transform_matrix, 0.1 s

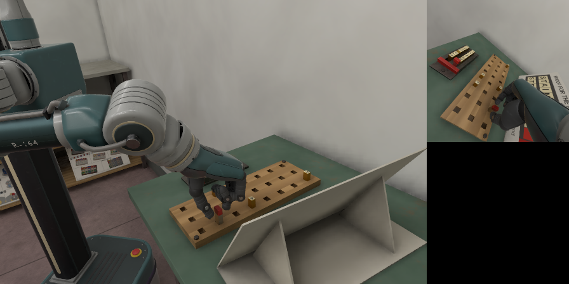R 632 -300 48, 1 0 -100, 72 70 0, 8, tips 15 30 124, 15 63 125, 6 43 74, -10 40 66, -22 39 60. Camera 738 -672 353, -24 87 -43, 97 23 -9
matrix: -0.698 0.716 0.008 0.632 0.716 0.698 -0.004 -0.300 -0.009 0.003 -1.000 0.048; gripper: 0.008; thumb: 0.015 0.030 0.124; index: 0.015 0.063 0.125; middle: 0.006 0.043 0.074; ring: -0.010 0.040 0.066; little: -0.022 0.039 0.060

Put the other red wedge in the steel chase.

matrix: -0.698 0.716 0.008 0.632 0.716 0.698 -0.004 -0.300 -0.008 0.003 -1.000 0.048; gripper: 0.003; thumb: 0.015 0.035 0.124; index: 0.015 0.058 0.125; middle: 0.006 0.044 0.074; little: -0.021 0.039 0.060
